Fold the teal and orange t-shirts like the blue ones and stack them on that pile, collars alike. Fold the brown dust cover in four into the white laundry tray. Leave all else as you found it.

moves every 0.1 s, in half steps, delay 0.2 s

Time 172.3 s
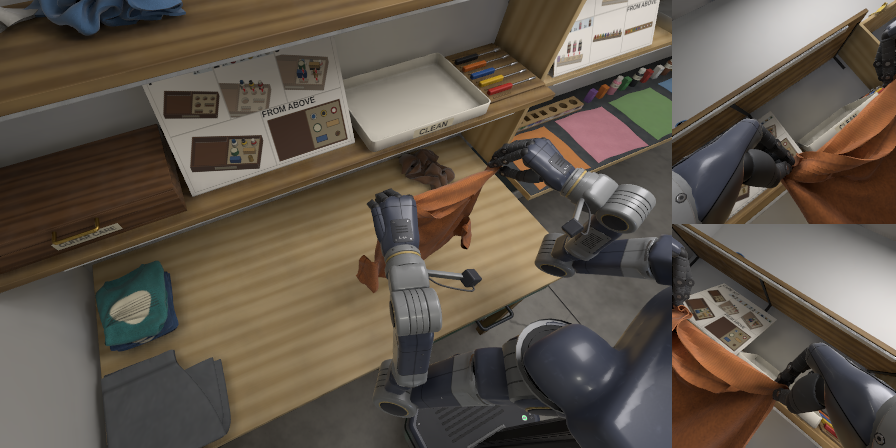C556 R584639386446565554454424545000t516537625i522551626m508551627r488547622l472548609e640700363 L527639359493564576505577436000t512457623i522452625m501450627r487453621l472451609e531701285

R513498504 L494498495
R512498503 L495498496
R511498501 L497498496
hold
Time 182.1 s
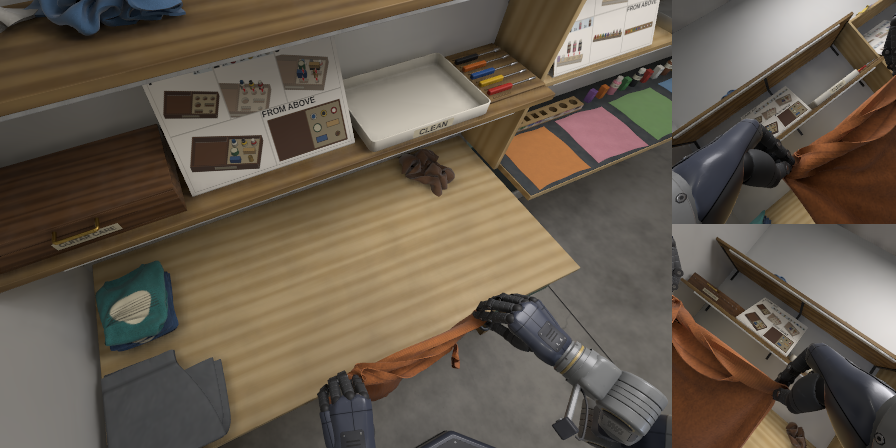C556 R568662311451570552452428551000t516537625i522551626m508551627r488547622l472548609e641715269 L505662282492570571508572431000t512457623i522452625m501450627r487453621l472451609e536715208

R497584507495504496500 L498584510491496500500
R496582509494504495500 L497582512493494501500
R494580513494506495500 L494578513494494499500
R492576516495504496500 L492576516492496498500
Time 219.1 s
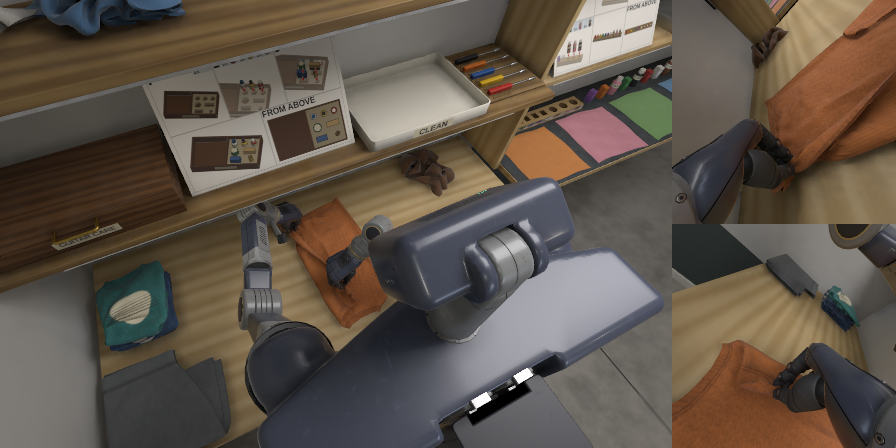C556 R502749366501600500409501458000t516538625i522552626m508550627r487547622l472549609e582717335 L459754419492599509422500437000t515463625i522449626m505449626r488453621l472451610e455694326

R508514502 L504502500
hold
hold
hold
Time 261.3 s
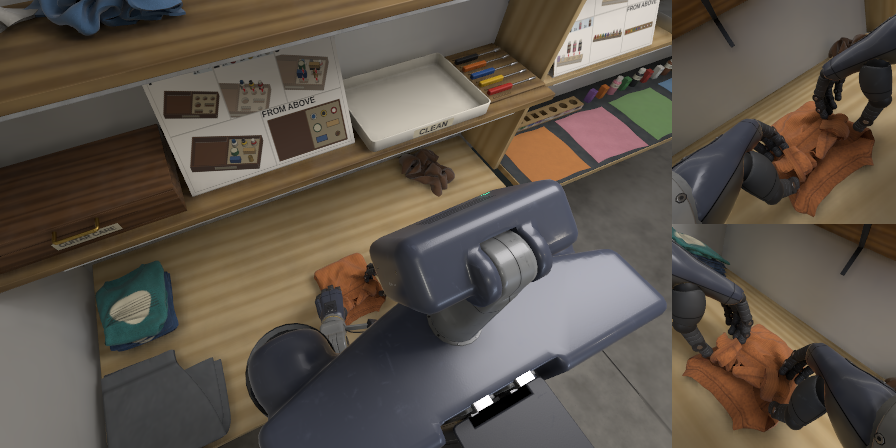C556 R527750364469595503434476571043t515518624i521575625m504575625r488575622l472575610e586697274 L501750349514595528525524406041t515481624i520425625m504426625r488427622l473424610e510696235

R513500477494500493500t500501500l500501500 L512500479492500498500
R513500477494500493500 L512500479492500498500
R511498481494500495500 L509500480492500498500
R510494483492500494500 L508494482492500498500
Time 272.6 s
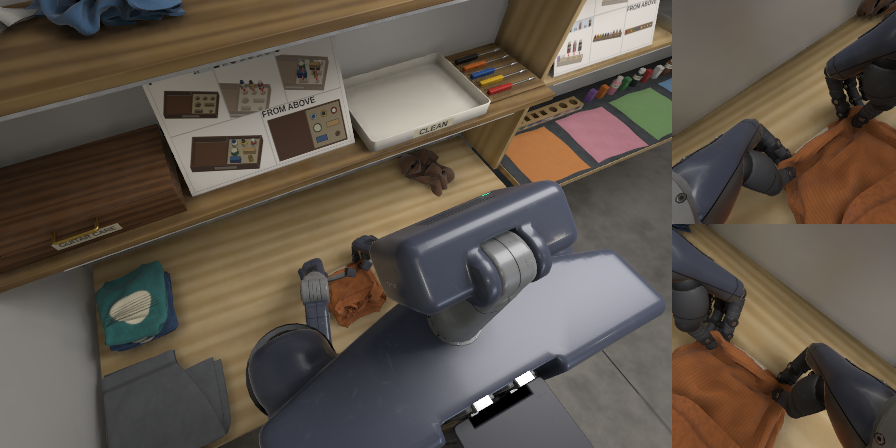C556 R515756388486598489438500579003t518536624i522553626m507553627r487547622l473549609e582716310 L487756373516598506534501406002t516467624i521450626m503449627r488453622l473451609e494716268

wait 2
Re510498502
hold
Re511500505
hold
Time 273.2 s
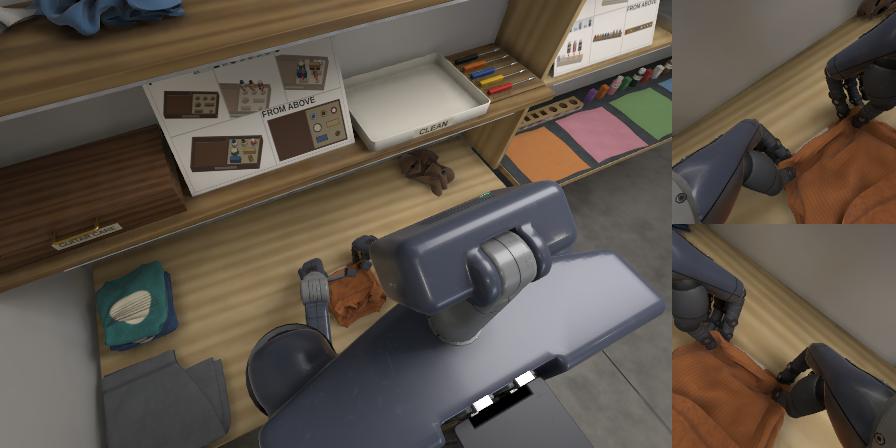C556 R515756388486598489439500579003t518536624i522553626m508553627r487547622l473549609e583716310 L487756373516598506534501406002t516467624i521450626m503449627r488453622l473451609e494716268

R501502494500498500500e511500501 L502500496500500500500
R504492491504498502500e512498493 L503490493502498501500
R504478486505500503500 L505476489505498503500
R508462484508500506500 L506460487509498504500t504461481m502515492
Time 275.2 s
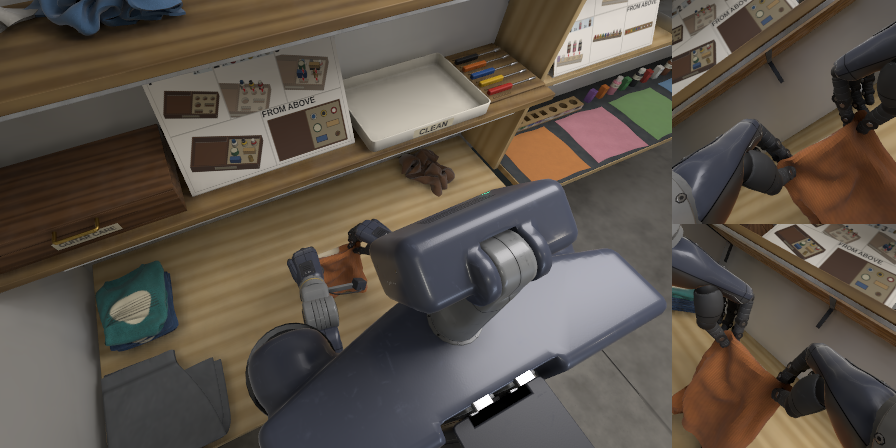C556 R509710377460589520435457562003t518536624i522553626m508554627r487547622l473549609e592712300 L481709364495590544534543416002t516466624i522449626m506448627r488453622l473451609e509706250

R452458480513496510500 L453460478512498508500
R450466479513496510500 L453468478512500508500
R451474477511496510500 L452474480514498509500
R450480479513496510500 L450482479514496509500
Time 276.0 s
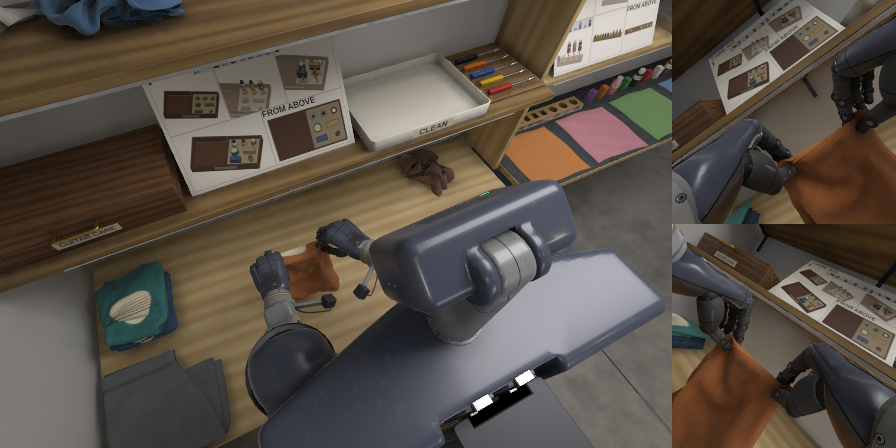C556 R489695369448579532439439550002t518536624i522553626m508554627r487547622l473549609e590715312 L461695356484579559531561427002t516466624i522449626m506448628r488453622l473451609e508704244

R440494481514496513500 L441494479515494509500
R440496481513496515500 L441496479515494509500
R444496478511496514500 L444496478515494509500
R448496478512496512500 L448496478515494509500e426466441
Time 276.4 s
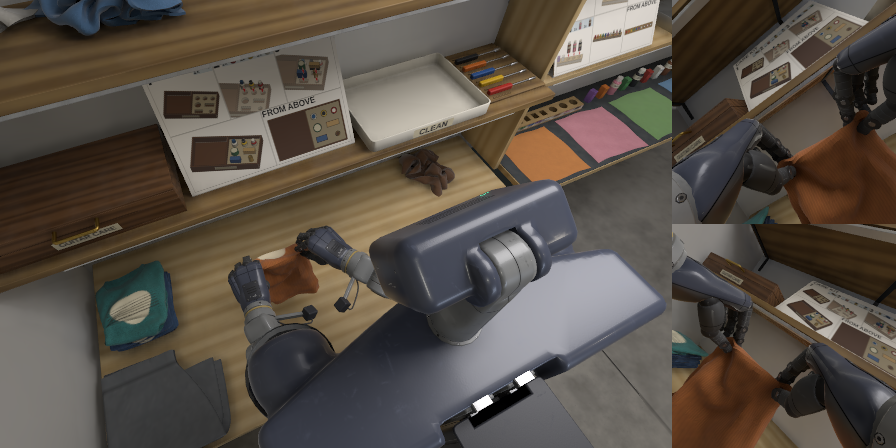C556 R475693365439569539445428541002t518536624i522553626m508553627r487547622l473549609e587717319 L447693352476569568528572437002t516466624i522449626m506448628r488453622l473451609e503701237

R454496481512498512500 L453498478514494509500e390440429
R459498483509498513500 L457500480512496508500e359414428
R464498483507498512500 L463496485514498509500e363408449
R465498486508500511500 L459500483512494508500e397426474
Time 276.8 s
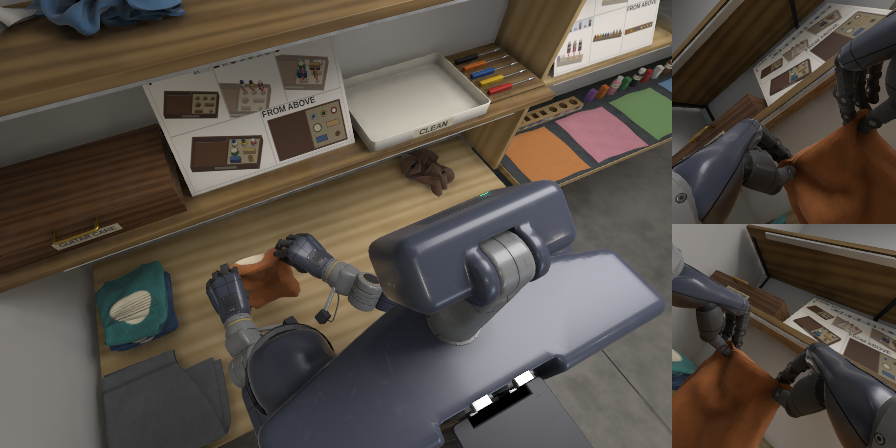C556 R464692361432560543450420534002t518536624i522553626m508553627r487547622l473549609e581717328 L436692348469561573526579445002t516466624i522449626m506448628r488453622l473451609e485692224

R463498485510498511500 L461496484514496509500e439450489
R462500482508498511500 L464498483514498509500e469474496
R470498484507498510500 L474498485513498506500e485488500
R481498489506498507500 L481498489509498504500e493496501
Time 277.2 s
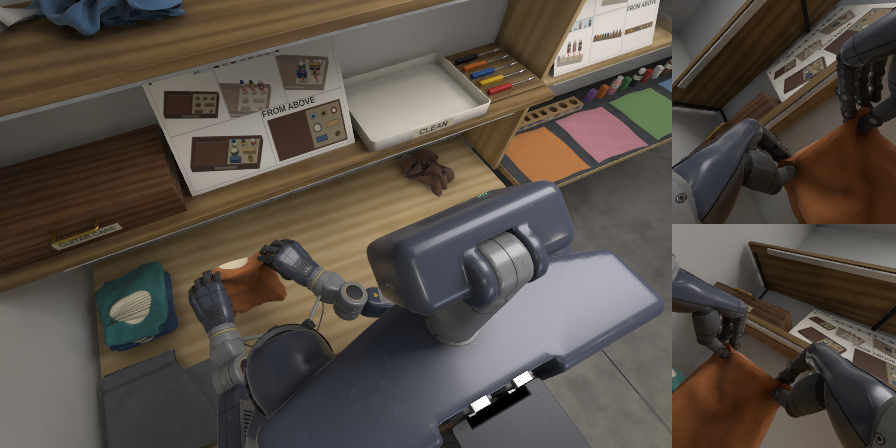C556 R453692357426550546458413527002t518536624i522553627m508553627r487547622l473549609e576717335 L425691344464551578522586454002t516465624i522449626m506448628r488453622l473451609e462676216

R494498495503500504500 Le497498501
hold
hold
hold
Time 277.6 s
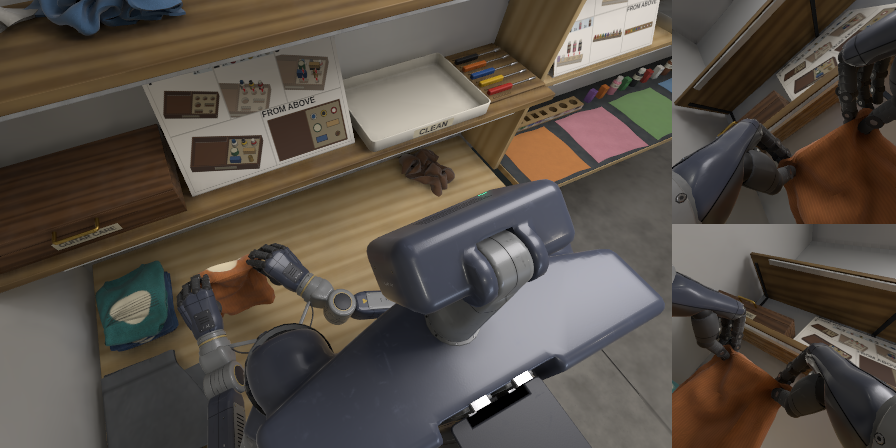C556 R448691355424544547462410523002t518536624i522553627m508554627r487547622l473549609e571716339 L420691342462544581519590460002t516465624i522449626m506448628r488453622l473451609e459674216

hold
hold
R504498500
hold
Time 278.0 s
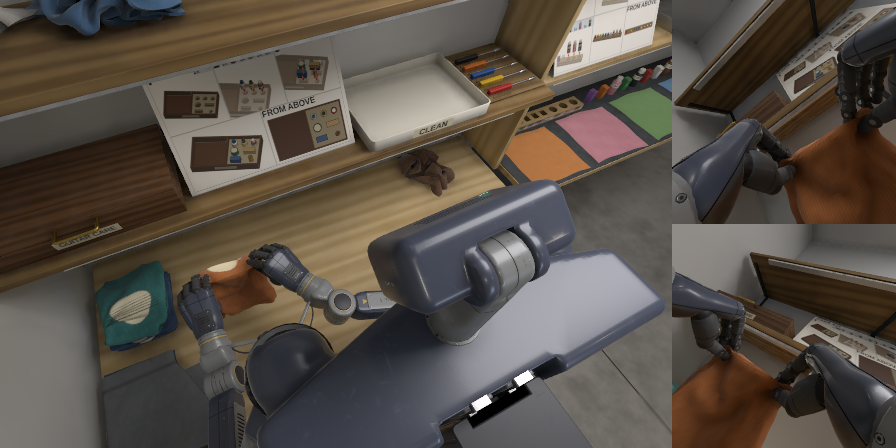C556 R448691355424544547462410523002t518536624i522553627m508554627r487547622l473549609e571716339 L420691342462544581519590460002t516465624i522449626m506448628r488453622l473451609e460674216

hold
hold
hold
hold
hold
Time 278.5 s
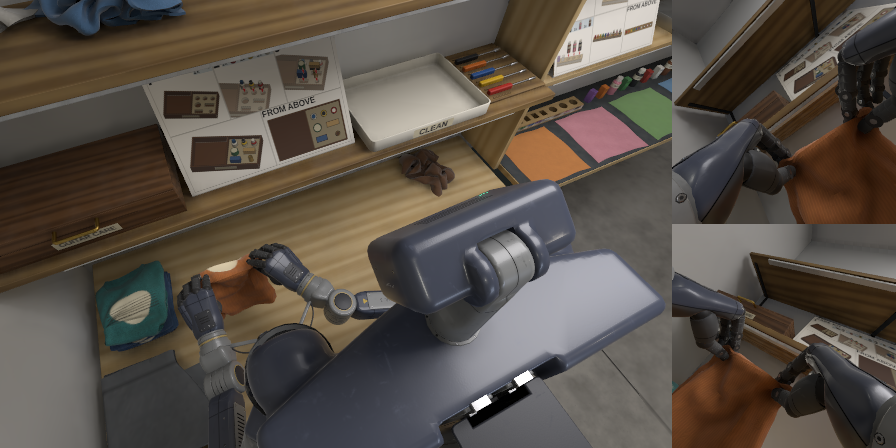C556 R448691355424544547462410523002t518536624i522553627m508554627r487547622l473549609e571716339 L420691342462545581519590460002t516465624i522449626m506448628r488453622l473451609e460674216

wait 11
Le520516500
Le543536502
Le552542507
Le549538509
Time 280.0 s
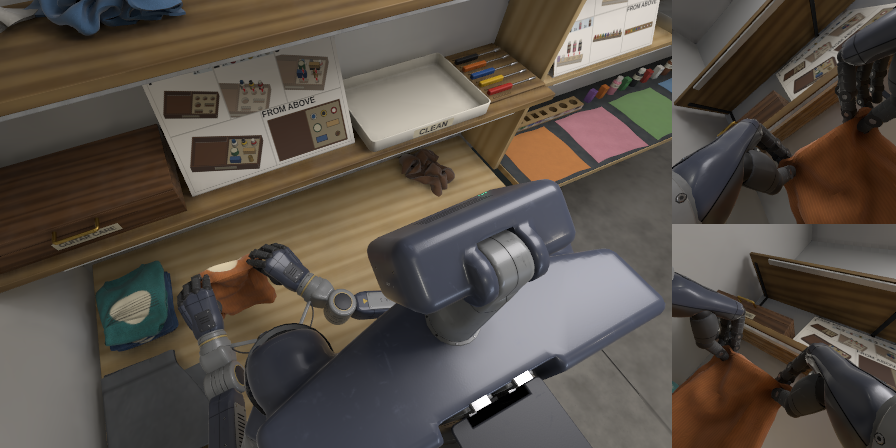C556 R448691355424544547462410523002t518536624i522553627m508554627r487547622l473549609e571716339 L420691342462545581519589460002t516465624i522449626m506448628r488453622l473451609e461675217

Le543532511
Le539530512
Le536526512
Le533524513
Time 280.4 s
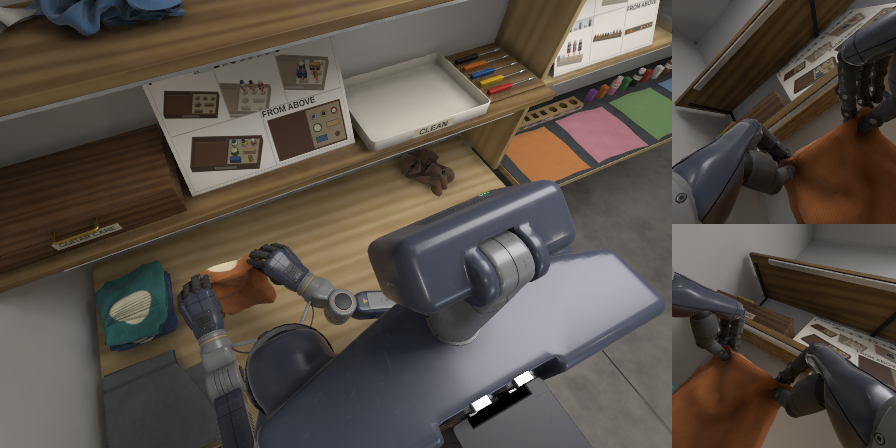C556 R448691355424544547462410523002t518536624i522553627m508554627r487547622l473549609e571716339 L420691342462544581519590460002t516465624i522449626m506448628r488453622l473451609e472684219

Le529522514
Le528522515
Le528522515
Le527520517
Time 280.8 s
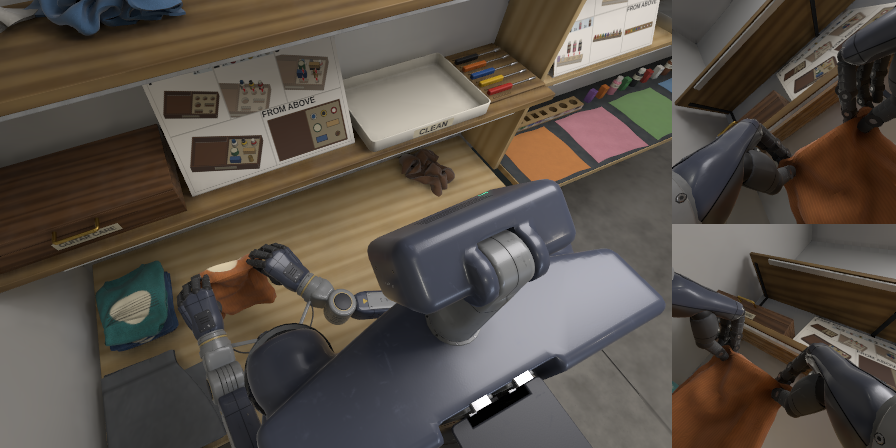C556 R448691355424544547462410523002t518536624i522553627m508554627r487547622l473549609e571716339 L420691342462544581519590460002t516465624i522449626m506448628r488453622l473451609e480690222

Le527520517
Le528520520
Le529520522
Le528520524
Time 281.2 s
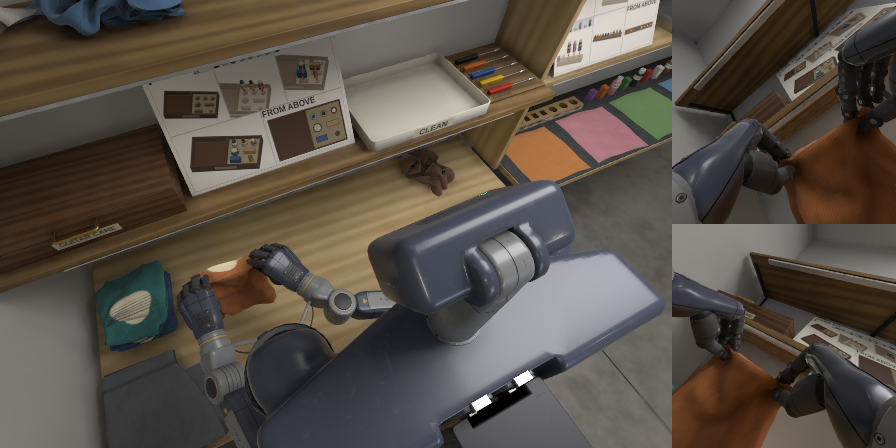C556 R448691355424544547462410523002t518536624i522553627m508554627r487547622l473549609e571716339 L420691342462544581519590460002t516465624i522449626m506448628r488453622l473451609e486694226

Le531522528
Le533524533
Le534524536
Le536524541
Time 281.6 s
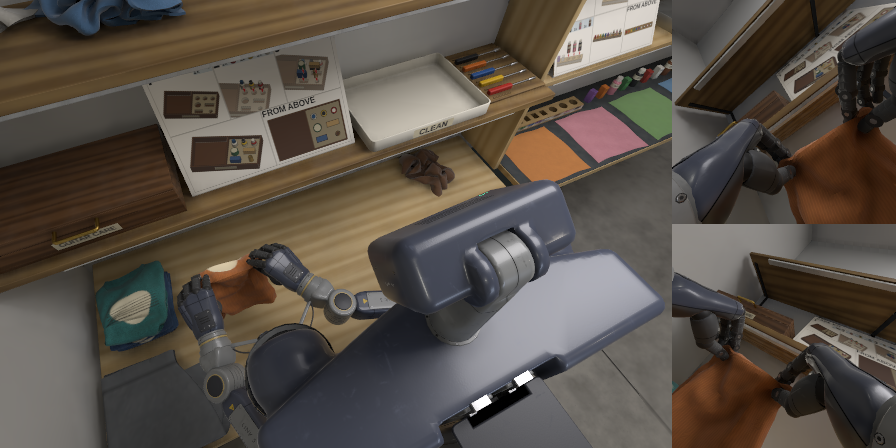C556 R448691355424544547462410523002t518536624i522553627m508554627r487547622l473549609e571716339 L420691342462544581519590460002t516465624i522449626m506448628r488453622l473451609e492699231

Le537524548
Le529518542
hold
hold
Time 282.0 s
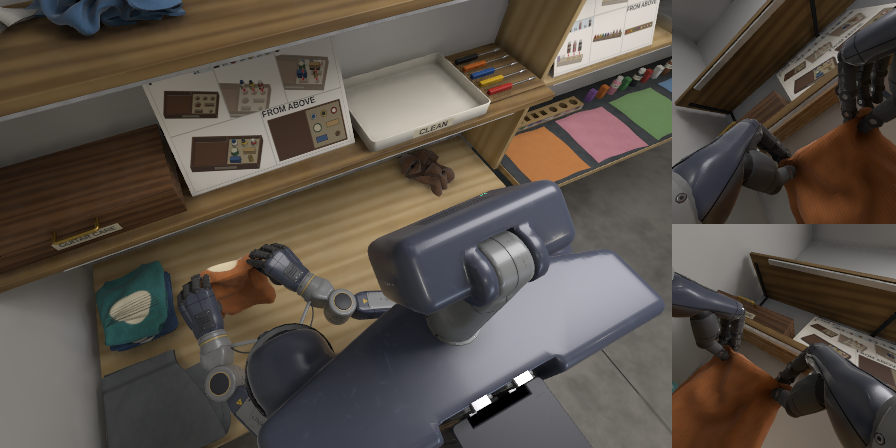C556 R448691355424544547462410523002t518536624i522553627m508554627r487547622l473549609e571716339 L420691342462544581519590460002t516465624i522449626m506448628r488453622l473451609e500704241

L502500496
hold
hold
hold
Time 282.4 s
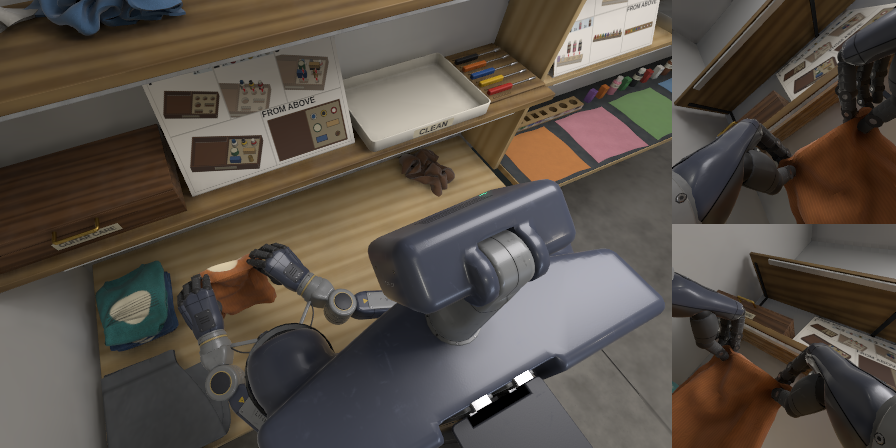C556 R448691355424544547462410523002t518536624i522553627m508554627r487547622l473549609e571716339 L420691342462544581519590460002t516465624i522449626m506448628r488453622l473451609e502705243

hold
hold
hold
hold
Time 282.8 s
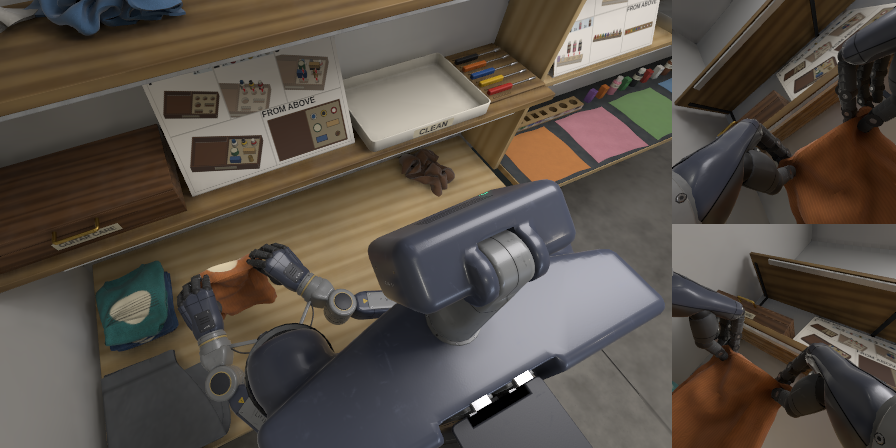C556 R448691355424544547462410523002t518536624i522553627m508554627r487547622l473549609e571716339 L420691342462544581519590460002t516465624i522449626m506448628r488453622l473451609e502705243

hold
hold
hold
R498498508501500503500 L498498508502500501500
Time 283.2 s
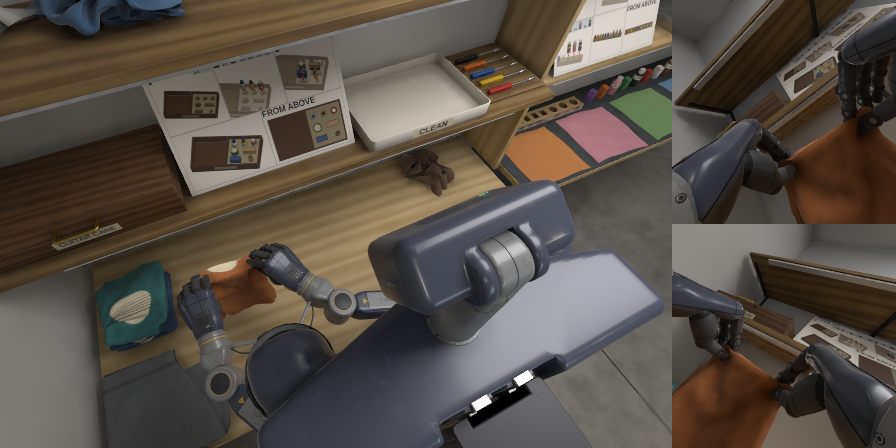C556 R448691355424544547462410523002t518536624i522553627m508554627r487547622l473549609e571716339 L420691342462544581519590460002t516465624i522449626m506448628r488453622l473451609e502705243

R496500518503500504500 L493498519505500503500
R490500531504500506500 L488498530507498503500
R485498542505500509500 L484500539508498506500
R482498549507500510500 L481500546510498507500
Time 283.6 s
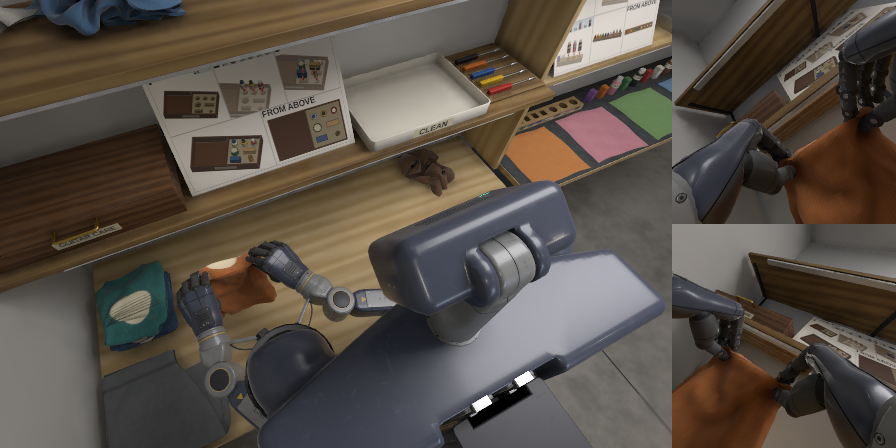C556 R447691357423542548464409522002t518536624i522553627m508554627r487547622l473549609e571716340 L419691345461542582518591462002t516465624i522449626m506448628r488453622l473451609e501707245

R478500552507500510500 L479500550511496505500
R478500552507500510500 L478500552511496505500
R481498551507500510500m497485492 L478498552511498505500
R480498552504500506500 L480498552507498503500
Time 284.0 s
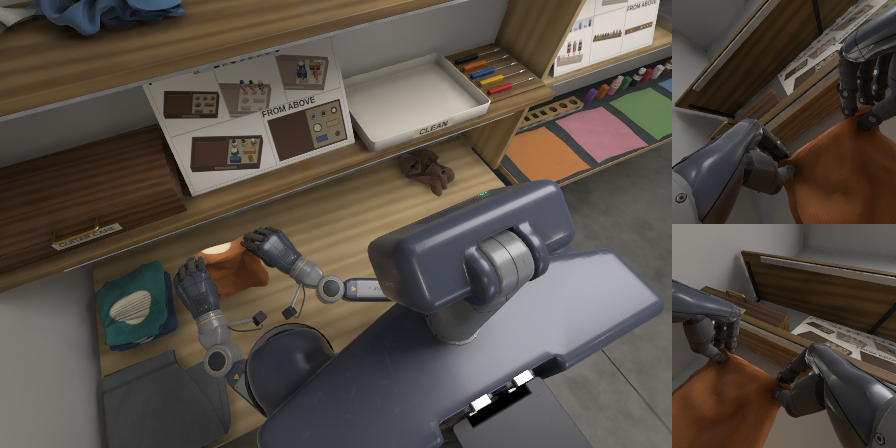C556 R442691367421536549470407519002t518537624i522553627m508554627r487547622l473549609e568714345 L414691354458535584516593468002t516465624i522449626m506447628r488453622l473451609e497712256

R477498553502500505500 L480498552
R478496552t502536481i496473487 L478496552
R480496552 L476496551502498501500
R480498552502500501500 L478496552
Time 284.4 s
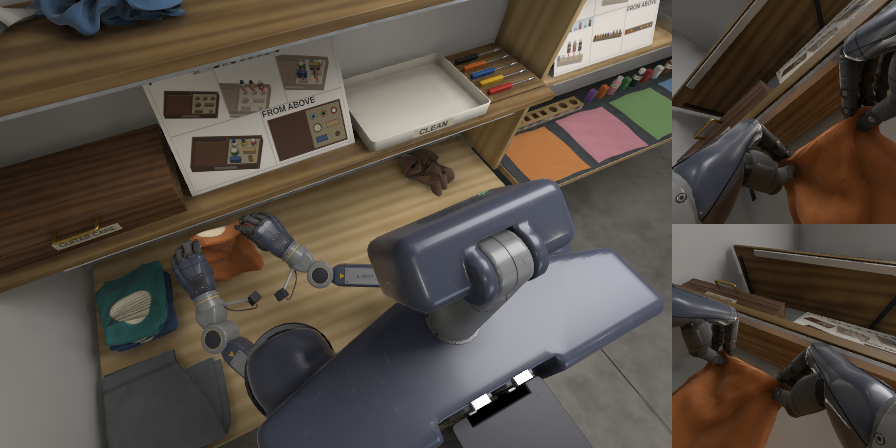C556 R436691381419530550475404516002t518537624i522553627m502553627r487547622l473549609e563711353 L408691368456530585514595473002t516465624i522449626m506447628r488453622l473451609e491716268

R480498552 L480496552501498503500
R480496552501500503500 L478496552503498504500
R479496554 L478498552
R478498552 L479498550
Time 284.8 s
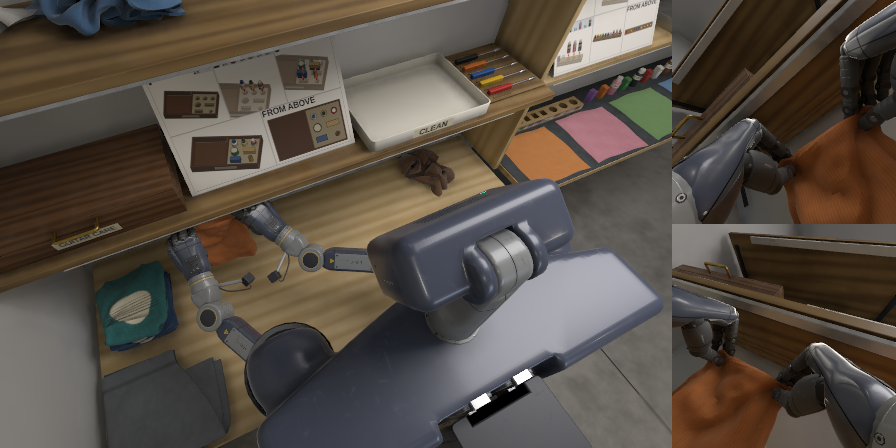C556 R431691391419529550475404515002t517537624i522553627m502553627r487547622l473549609e558706360 L403691378455529585513596474002t516465624i522449626m506447628r488453622l473451609e486717281

R478498552502500501500 L479498550
R480498552502498501500 L478496552
R480498552500496500500 L478496552
R482498549 L481498546
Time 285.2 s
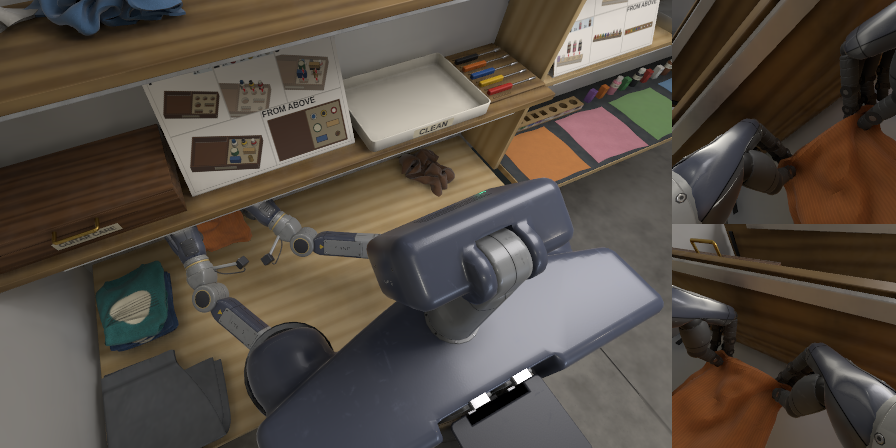C556 R425690405418527550477404514002t517537624i522553627m502553627r487547622l473549609e552698367 L397691391455528585513596475002t516465624i522448626m506447628r488453622l473451609e482716293

R483498541500498500500 L485498542
R487496532 L487496532
R494496522 L492496521
R499496511 L498496508
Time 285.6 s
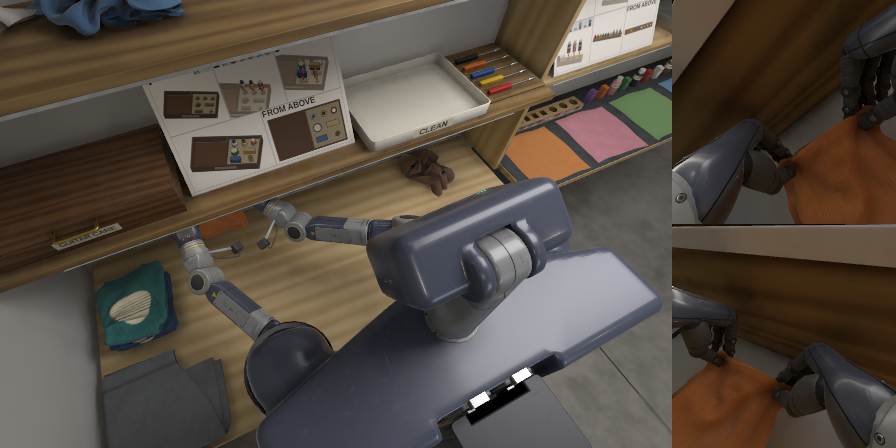C556 R420691414417528548476404514002t517537624i522553627m502553627r487547622l473549609e545690373 L393691401455528585513596475002t516465624i522448626m506447628r488453622l473451609e477713304

L502496501
hold
hold
hold
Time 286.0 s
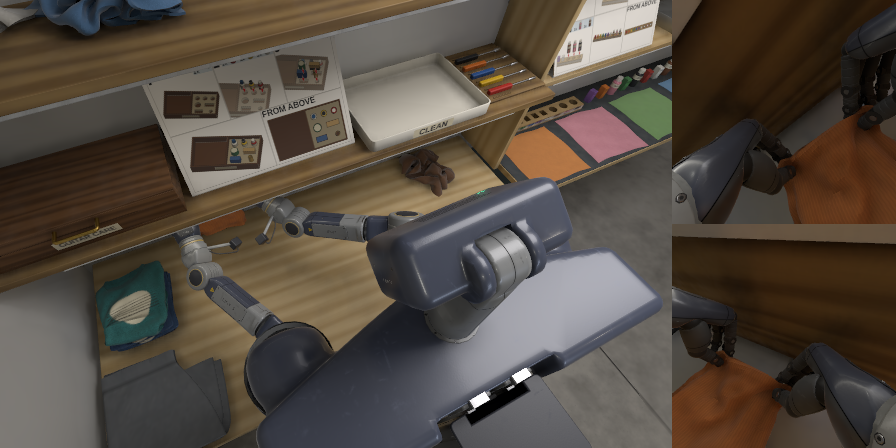C556 R419690417417528548476404514002t517537624i522553627m502553627r487547622l473549609e543687374 L391690404455528585513596475002t516465624i522448626m506447628r488453622l473451609e475712307

hold
hold
hold
hold
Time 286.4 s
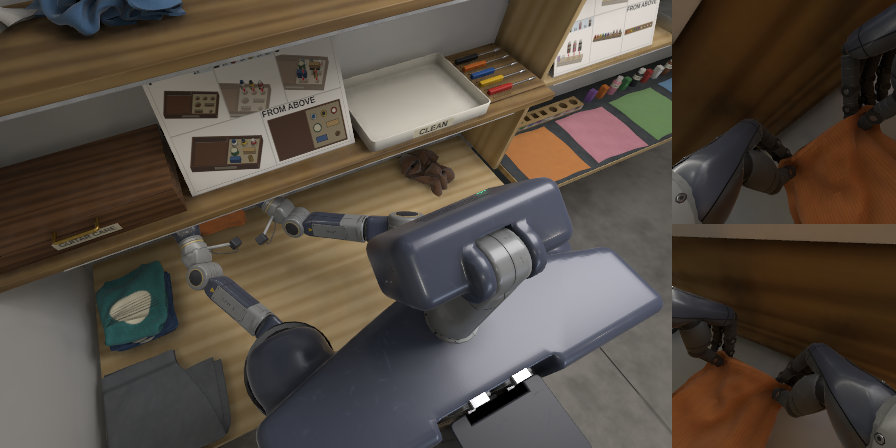C556 R419690417417528548476404514002t517537624i522553627m502553627r487547622l473549609e543687374 L391691404455528585513596475002t516465624i522448626m506447628r488453622l473451609e475712307

hold
hold
hold
hold
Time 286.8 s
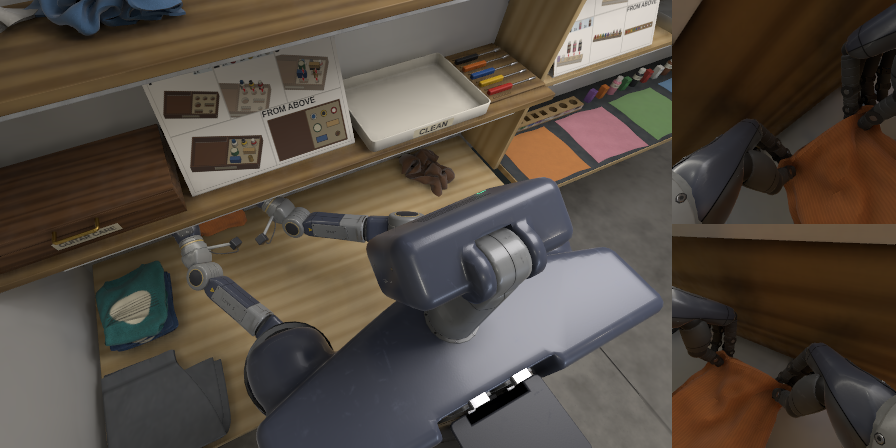C556 R419690417417528548476404514002t517537624i522553627m502553627r487547622l473549609e543687374 L391690404455528585513596475002t516465624i522448626m506447628r488453622l473451609e475712307

hold
B500501500
B500506500
R504498497 B501515500
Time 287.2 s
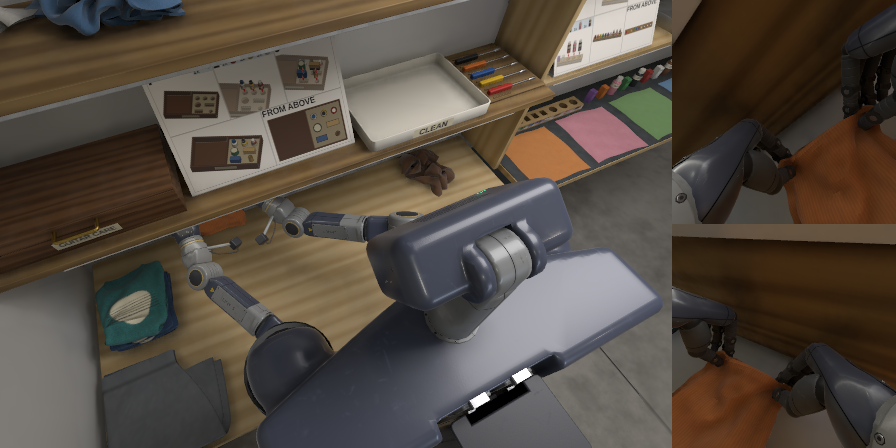C556 R419690417417528548476404514002t517537624i522553627m502553627r487547622l473549609e543687374 L391691404455528585513596475002t516465624i522448626m506447628r488453622l473451609e475712307

B501525499
B501535499
L492502494503500499500 B502543500
B502550500
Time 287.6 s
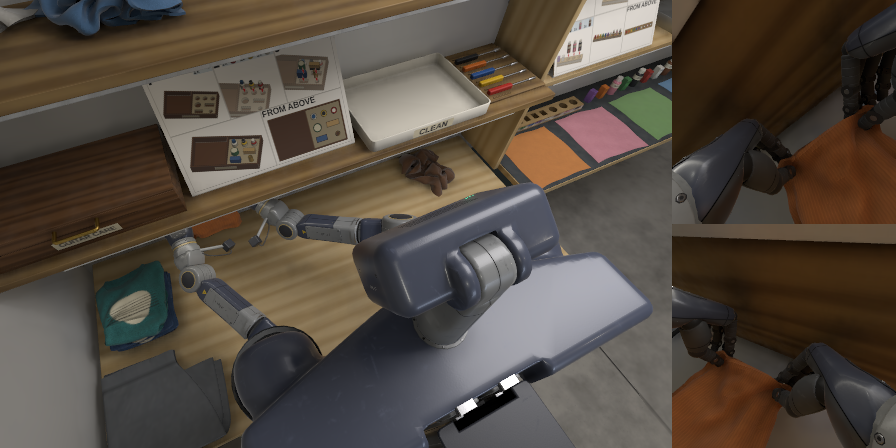C556 R413690415417527548476404514002t517537624i522553627m502553627r487547622l473549609e537687371 L385690402455528585512596475002t516465624i522448626m506447628r488453622l473451609e470712304

B502555499
B502558499
B503560499
B503560499
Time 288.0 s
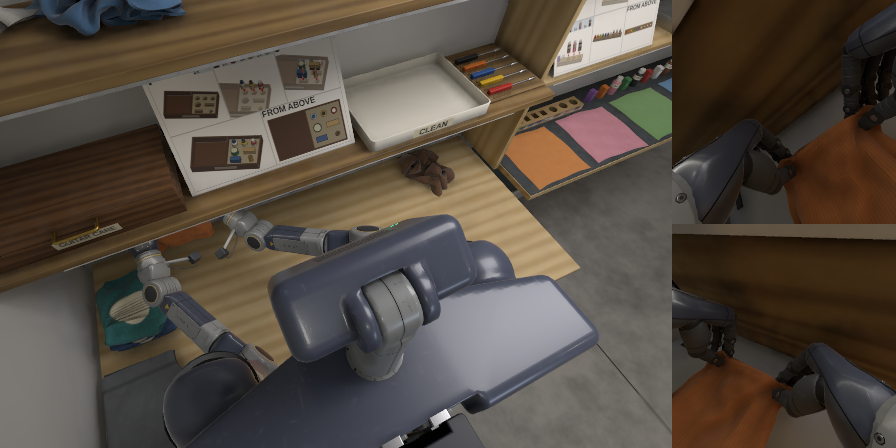C556 R391690406417528549476404514002t517537624i522553627m502553627r487547622l473549609e518687363 L363691392455527585513596476002t516465624i522448626m506447628r488453622l473451609e450712296

B502558499
B502554500
B502549500
B502542499
